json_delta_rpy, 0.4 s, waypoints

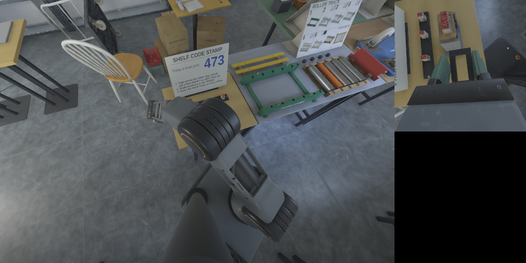R 216 414 945, 63 -49 -61, -57 -82 7, 47. Base. Camera -16 202 1525, 29 23 -93, 62 -78 0

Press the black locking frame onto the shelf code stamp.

{"arm": {"position": {"x": 95.6, "y": -33.6, "z": -0.5}, "rotation": {"roll": -5.7, "pitch": 3.9, "yaw": 1.0}, "grip": 0.38}}
